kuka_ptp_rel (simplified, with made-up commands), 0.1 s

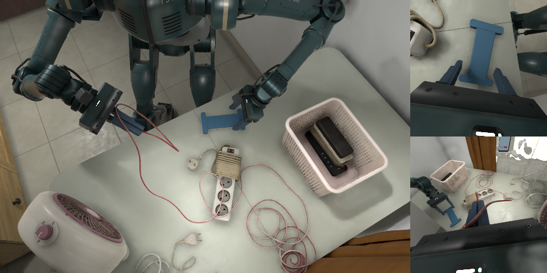R joints 59 26 -39 112 -103 70 -4, 469 22 284, 27 83 -48, 95 -32 -1, 2. L joints -39 73 21 133 -92 66 -49, 285 273 31, 9 -46 -88, -98 -18 0, 72. Torso joints 286. Camera 746 217 911, -40 -4 -92, -8 100 -1

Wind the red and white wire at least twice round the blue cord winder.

R: GRIP(0.4)
L: PTP_REL {A1 0.10, A2 0.12, A3 -0.72, A4 -0.30, A5 -0.25, A6 -0.54, A7 -0.23}
